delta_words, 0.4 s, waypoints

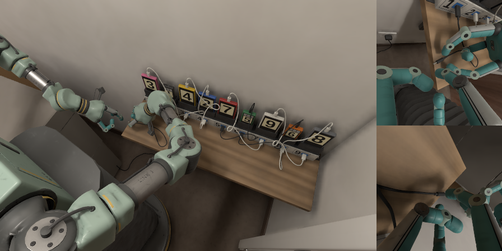R -286 882 508, -62 78 10, -77 -63 12, 30, tips 0 28 102, 18 10 146, -18 11 146. L -348 857 508, 68 73 6, 73 -68 7, 10, tips 0 0 147, 16 -10 108, -17 -10 109. Base. Camera 1705, -4 88 48, 100 5 0

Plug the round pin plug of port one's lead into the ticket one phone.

R left 5 down 15 away 2 tipaway 0 close 1t500501499i500500500m500500500 L right 0 close 1t500500499i500500501m500500500 B500500500
